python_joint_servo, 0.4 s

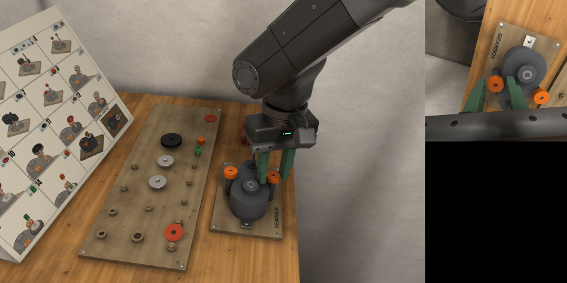R joints -9 33 106 0 41 -151, 455 -2 62, 0 0 -100, 33 94 0, 32. Torso joints 495. Camera 128 360 498, 65 -45 -61, -56 -83 2
arm.servo_j([-0.162, 0.579, 1.856, -0.004, 0.711, -2.643])
arm.gripper.move(0.032)
torso.move(0.495)

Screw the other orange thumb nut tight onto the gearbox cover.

arm.servo_j([-0.162, 0.580, 1.855, -0.004, 0.711, -2.886])
